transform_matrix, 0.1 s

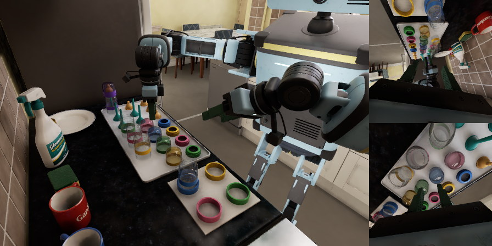R 467 -361 133, 0 1 -100, -67 -74 -1, 34. L 486 -62 250, 7 -80 -60, 91 -19 37, 58. Base. Camera 881 214 516, -61 -60 -52, -71 71 1
right matrix: 0.740 -0.672 0.003 0.467 -0.672 -0.740 0.007 -0.361 -0.003 -0.007 -1.000 0.133; gripper: 0.034
left matrix: 0.413 0.908 0.074 0.486 0.571 -0.195 -0.797 -0.062 -0.709 0.372 -0.599 0.250; gripper: 0.058
base: 0.000 0.000 0.000

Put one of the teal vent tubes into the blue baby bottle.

right matrix: 0.703 -0.712 0.007 0.452 -0.712 -0.703 0.004 -0.414 0.002 -0.007 -1.000 0.130
left matrix: 0.413 0.908 0.075 0.471 0.571 -0.194 -0.798 -0.112 -0.710 0.372 -0.598 0.253
